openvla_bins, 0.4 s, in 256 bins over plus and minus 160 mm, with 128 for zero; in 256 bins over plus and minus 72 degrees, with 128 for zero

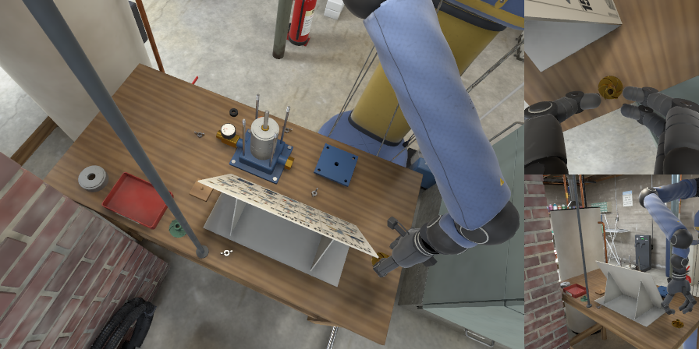R 352 226 838, -5 41 91, 80 -53 29, 31, tips 0 -28 158, 15 26 160, -15 26 160. Base. Camera 900, 6 -41 -91

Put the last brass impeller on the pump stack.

128 130 130 128 128 128 52 128 128 128 128 128 128 128 128 128 128 128 128
